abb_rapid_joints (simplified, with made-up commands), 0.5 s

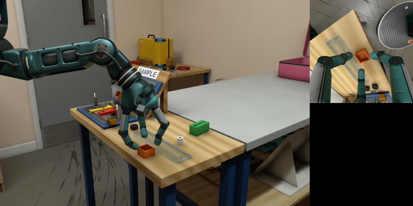R joints 29 -13 111 -16 -55 -147, 349 -166 898, 15 1 -99, -56 83 -8, 49, tips 0 -33 152, 28 16 153, -28 16 152. Torso joints 825. Base. Camera 22 -719 1192, 52 80 -29, 84 -55 -1
MoveAbsJ [29.3,-12.7,110.7,-15.8,-55.5,-146.8], v10, fine, tool0;
g_MoveTo 48.9;
Set_thumb [0.0,-32.7,152.4];
Set_index [28.3,16.3,152.5];
Set_middle [-28.5,16.4,152.2];
Set_torso [825.4];
Set_base [0.0,0.0,0.0];

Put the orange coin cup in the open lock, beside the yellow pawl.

MoveAbsJ [29.1,-12.9,108.0,-17.1,-52.9,-144.9], v30, fine, tool0;
g_MoveTo 49.0;
Set_thumb [0.0,-33.1,152.6];
Set_index [28.9,16.8,152.4];
Set_middle [-28.3,16.6,152.6];
